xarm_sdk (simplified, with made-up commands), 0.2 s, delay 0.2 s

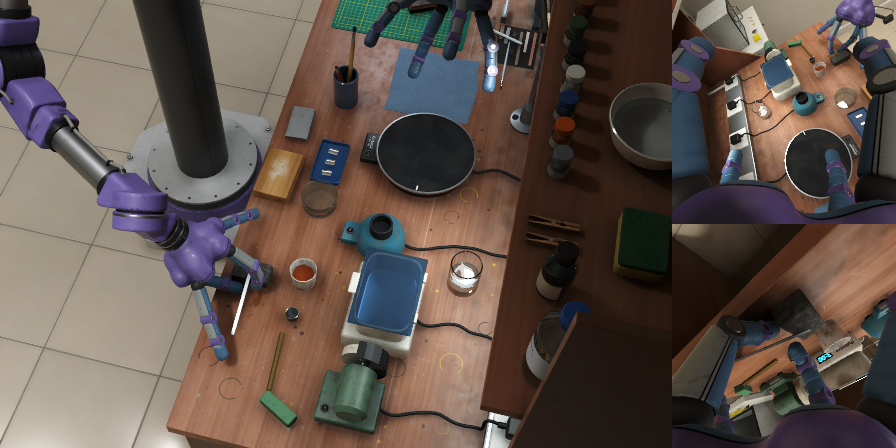R 654 -423 27, 48 30 -82, 69 44 57, 23, tips 0 -21 179, 146 0 158, 0 21 179, -146 0 158. L 727 6 319, 29 -83 -47, -82 -47 32, 195, tips 0 110 179, 110 0 179, 0 -110 179, -110 0 179. Camera 1285 -884 1481, -34 39 -85, 76 65 -1
right.set_servo_cartesian([654.5, -423.4, 27.4, 145.1, 0.2, 122.4])
right.set_gripper_position(98)
right.move_thumb(0.0, -20.8, 178.6)
right.move_index(145.5, 0.0, 157.9)
right.move_middle(0.1, 21.4, 179.3)
right.move_ring(-145.5, 0.0, 157.9)
left.set_servo_cartesian([726.6, 5.8, 319.0, 145.6, -55.4, -31.1])
left.set_gripper_position(850)
left.move_thumb(0.0, 109.8, 178.8)
left.move_index(109.9, 0.0, 178.8)
left.move_middle(0.0, -109.9, 178.8)
left.move_ring(-109.9, 0.0, 178.8)

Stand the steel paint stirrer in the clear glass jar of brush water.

right.set_servo_cartesian([653.6, -423.8, 30.5, 144.5, -0.3, 122.4])
right.set_gripper_position(20)
right.move_thumb(0.0, -12.3, 179.1)
right.move_index(145.9, 0.0, 157.6)
right.move_middle(0.1, 11.7, 178.6)
right.move_ring(-145.9, 0.0, 157.6)
left.set_servo_cartesian([726.5, 5.8, 318.8, 145.7, -55.4, -31.1])
